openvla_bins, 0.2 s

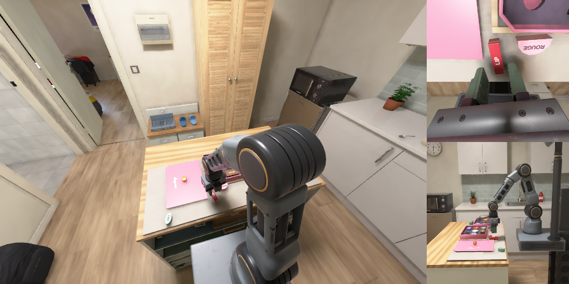R 1 221 666, 1 75 66, 89 -30 33, 33. Base. Camera 1581, 0 -75 -66

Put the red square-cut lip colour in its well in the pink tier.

127 138 137 128 130 132 90 128 128 128
